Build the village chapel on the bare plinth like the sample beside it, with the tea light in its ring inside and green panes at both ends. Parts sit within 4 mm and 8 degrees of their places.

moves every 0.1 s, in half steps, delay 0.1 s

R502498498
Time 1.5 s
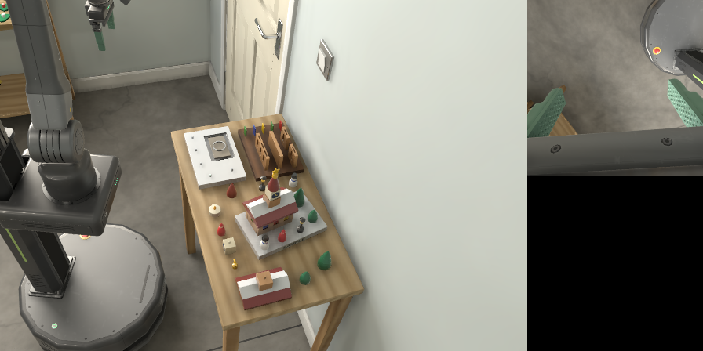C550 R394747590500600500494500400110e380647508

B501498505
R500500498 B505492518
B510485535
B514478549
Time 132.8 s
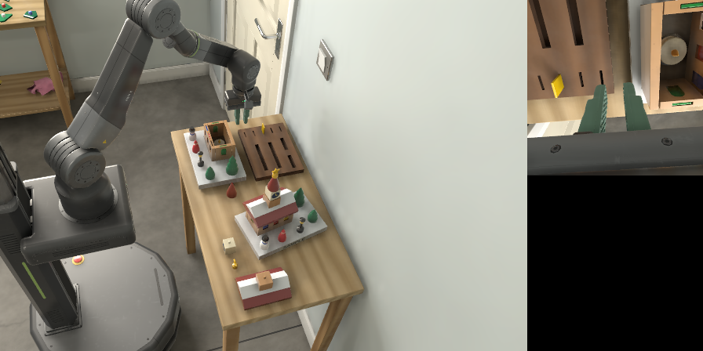C550 R508794551499600500404499471017e448671515

R583530542
R563532531
R537532517
R514518505
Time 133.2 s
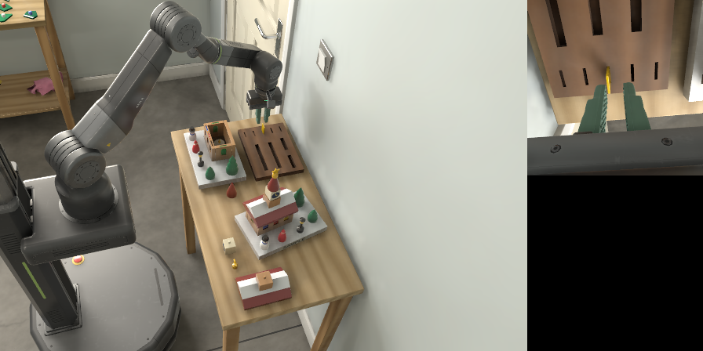C550 R525802559500600500404500471017e461687522

R504504500
hold
R498498498
hold
hold
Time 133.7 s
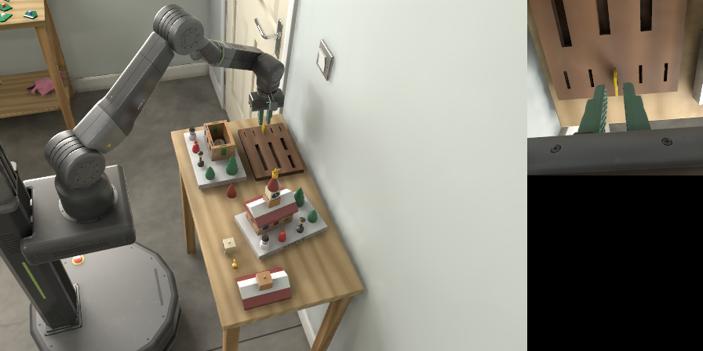C550 R525803559500600500404500471017e461688523

hold
R498510498500502500500
R498520498
R498520498
R498514498500500500496
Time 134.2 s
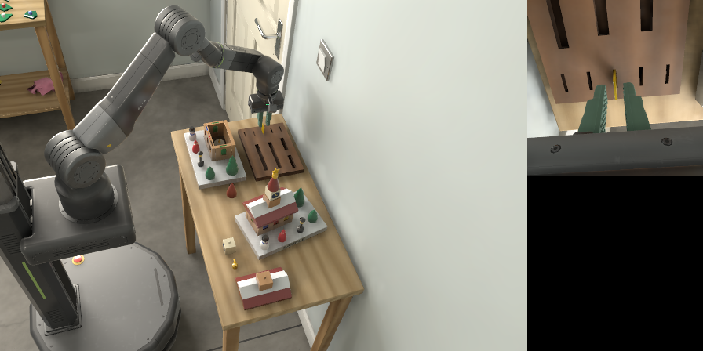C550 R525806559500600500404500472017e462690524

hold
R500502498500500500496
R500498498
R500498498500500500496
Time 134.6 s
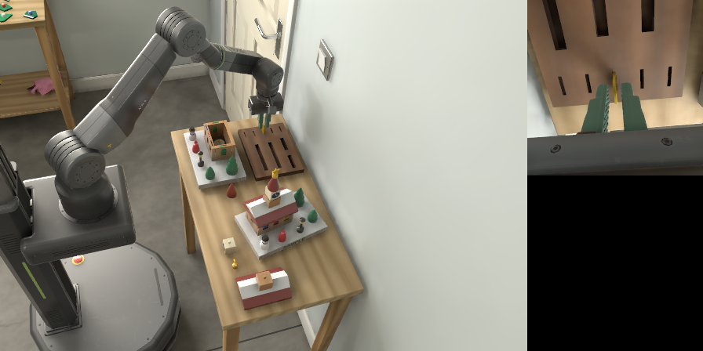C550 R525808560500600500404500472013e462691524

hold
hold
hold
R498498498502500500497
hold
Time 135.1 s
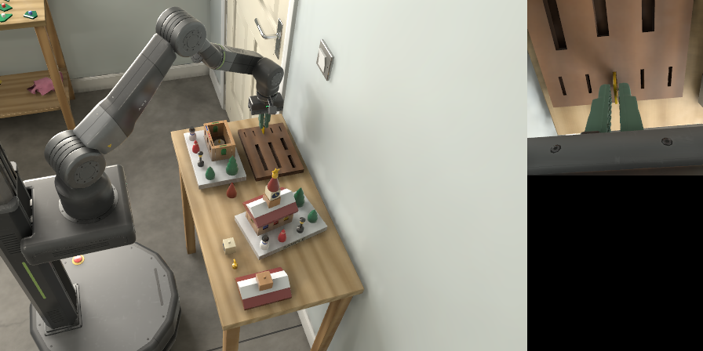C550 R525808560500600499404500472008e463691524

R498492498500500500497
R498468496
R494440494
R474418478500500500505
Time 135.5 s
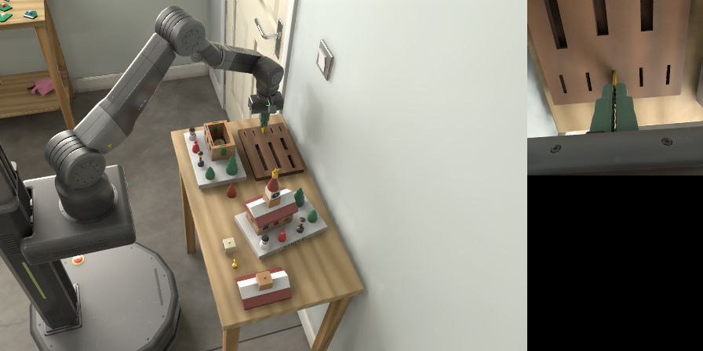C550 R525803559500600500404500472002e460686522

R449410462
R425426444
R408452431500498502500
R402470425
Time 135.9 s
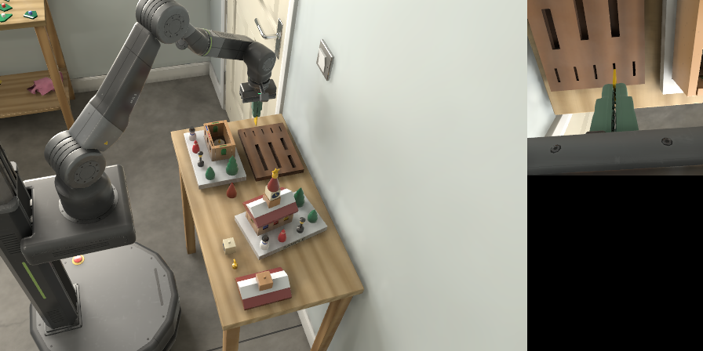C550 R513787550500600500404501472002e448669511

R400478424500498500500
R400486426498498500500
R404492431
R428508445
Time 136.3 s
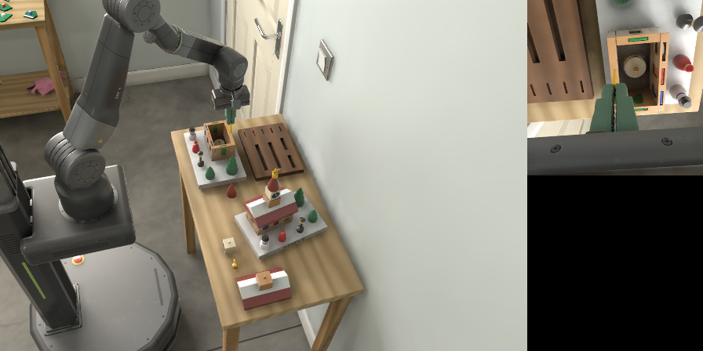C550 R491783534500600500404500470002e434656500

R451518462
R477514482
R494504494
hold
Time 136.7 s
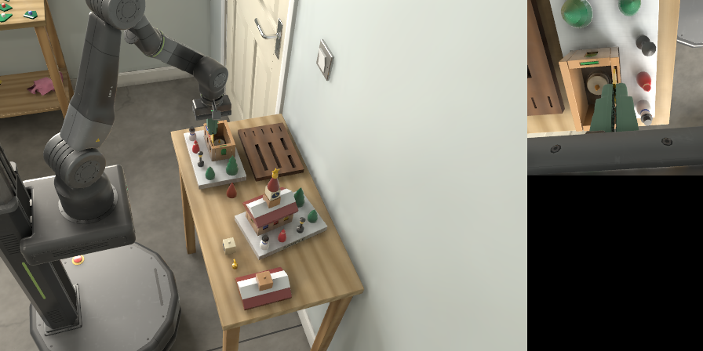C550 R482785527500600500404500470002e431655499

hold
R498504500
R498508500
R498508498
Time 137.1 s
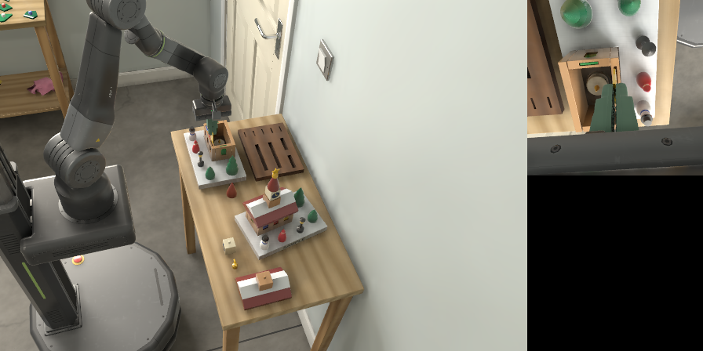C550 R482786527500600499404500470002e432655499

R500508498
R500508498
R500508498
R498508498
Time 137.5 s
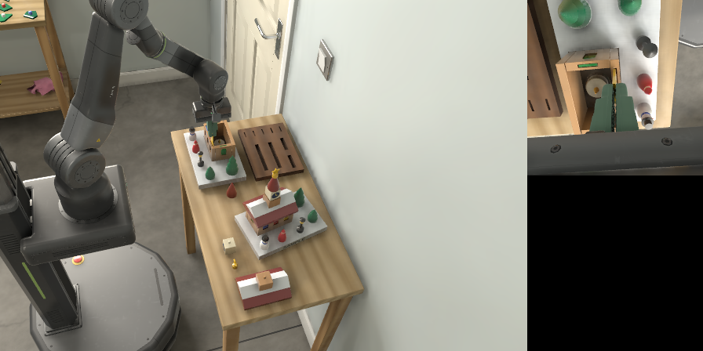C550 R482788527500600500404500470002e433656500

R498510498
hold
hold
hold
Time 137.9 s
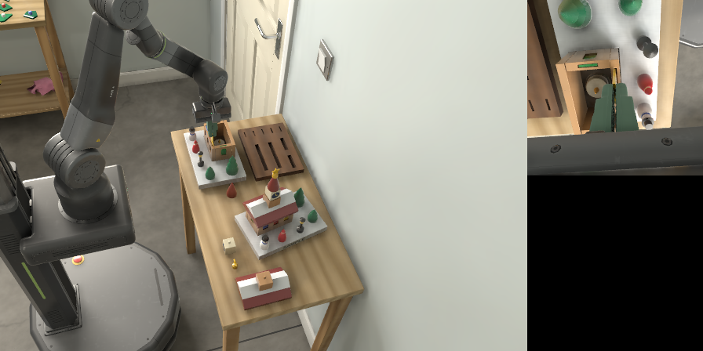C550 R482788527500600500404500470002e433656500

hold
R498500498
R498490498
R498488498
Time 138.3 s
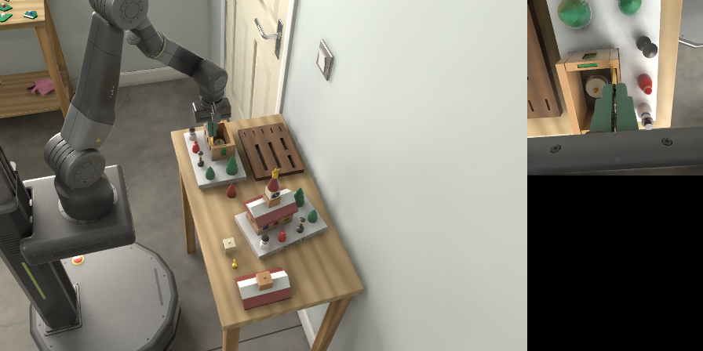C550 R482787527500600500404500470002e432656500

hold
R500500500
R500504500
R500508498
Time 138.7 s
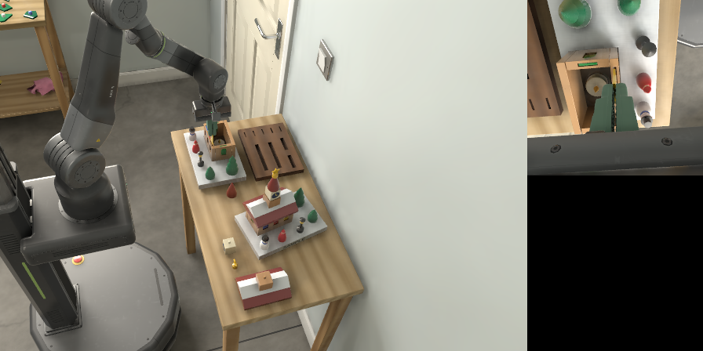C550 R482787527500600500404500470002e432656500

R498508498
R498508498
R498508498
hold
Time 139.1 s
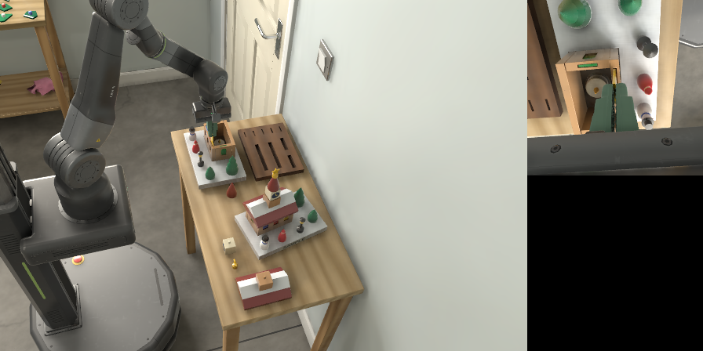C550 R482788527500600500404500470002e433656500

hold
hold
hold
hold
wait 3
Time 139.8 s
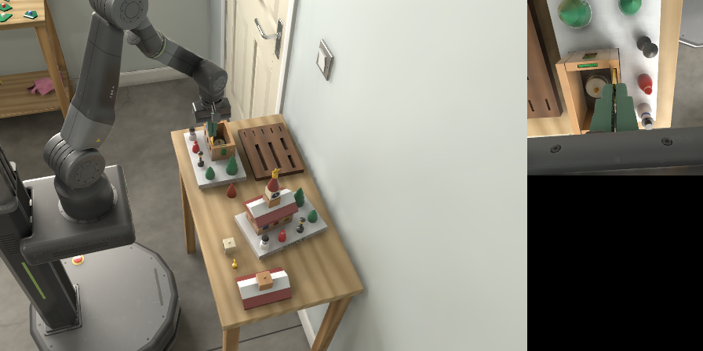C550 R482788527500600500404500470002e433656500

R498498498
R498490498
R498488498
hold
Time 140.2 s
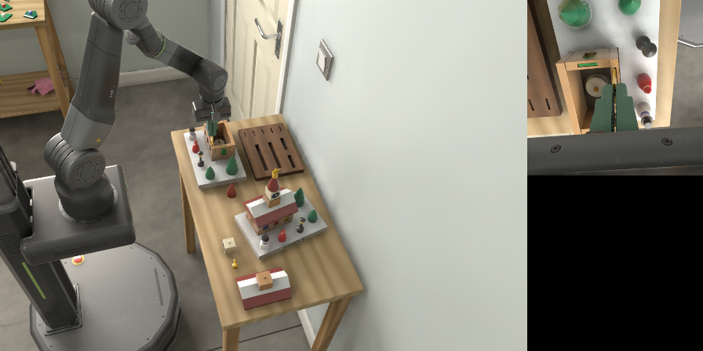C550 R482787527500600500404500470002e432655499

R500500500
R500506500
R500508498
R498508498
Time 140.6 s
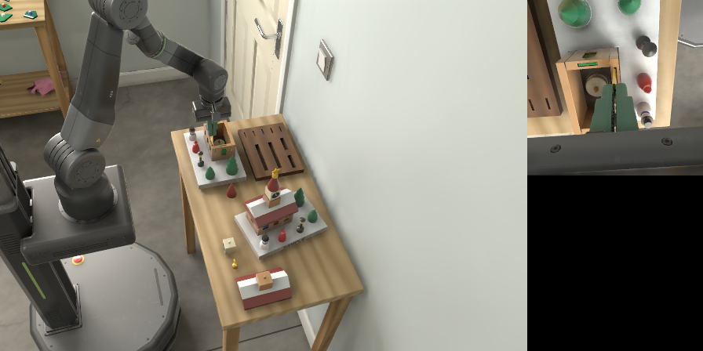C550 R482788527500600500404500470002e432656500

R498508498
R498508498
hold
hold
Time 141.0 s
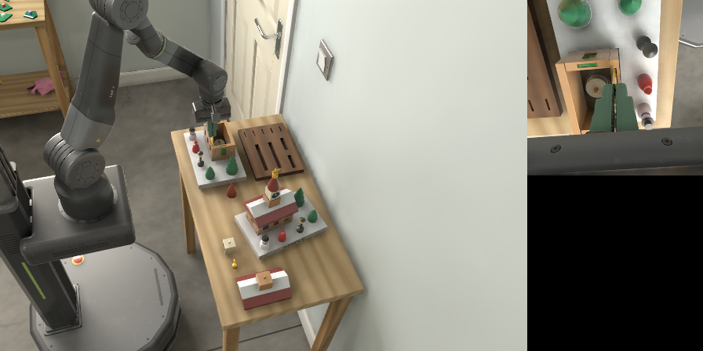C550 R482788527500600500404500470002e433656500

R498498498
R498490498
R498488498
hold
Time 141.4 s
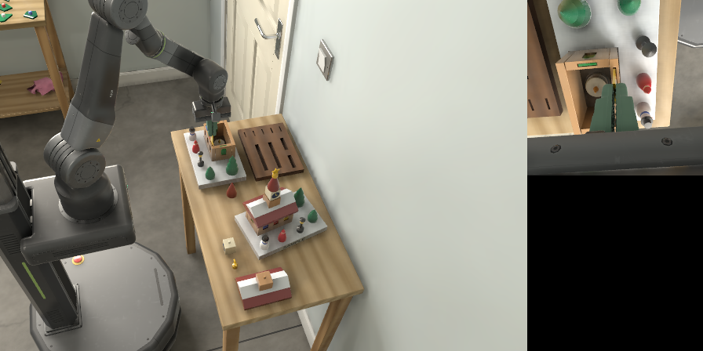C550 R482787527500600500404500470002e432655499

R500500500
R500506500
R500508500
R498508498
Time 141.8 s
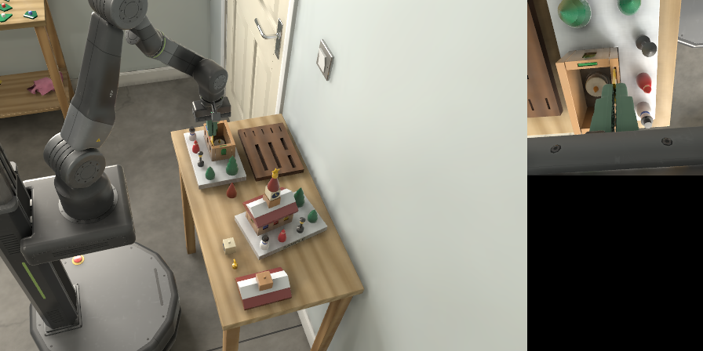C550 R482787527500600500404500470002e432656500

R498508498
R498508498
hold
hold
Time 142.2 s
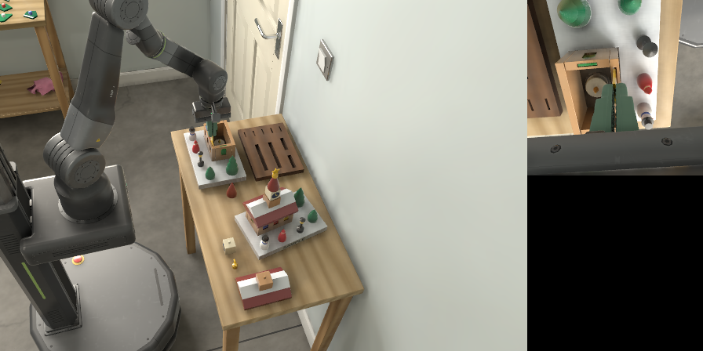C550 R482788528500600500404500470002e433656500

hold
R498498498
R498490498
R498488498
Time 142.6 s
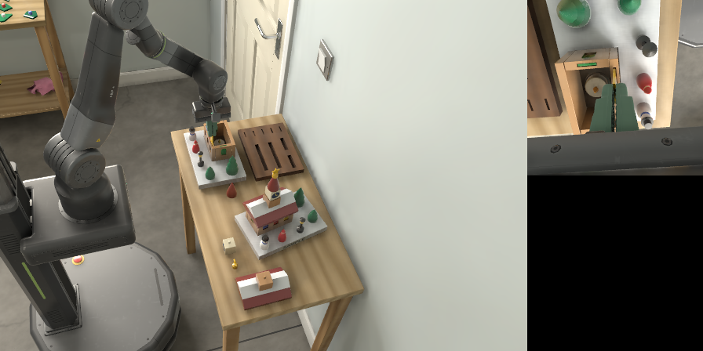C550 R482787528500600500404500470002e432656500

hold
R500500498
R500506498
R500508498
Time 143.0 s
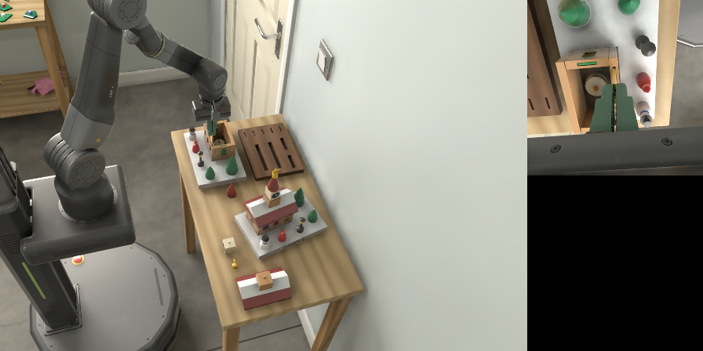C550 R482787527500600500404500470002e432656500

R498508498
R498508498
R498506498
hold
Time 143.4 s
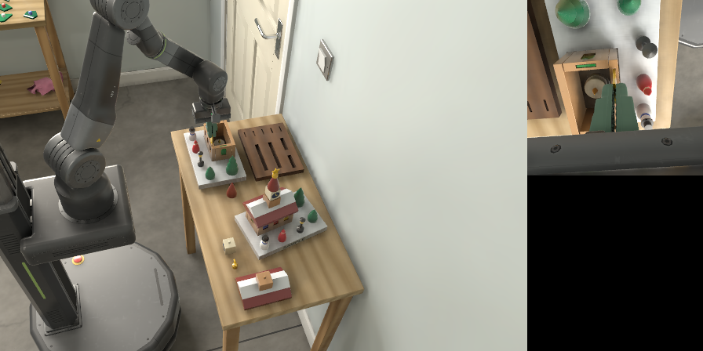C550 R482789527500600499404500470002e433656501

R500500498
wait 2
R498512498
R498524498
R500532498
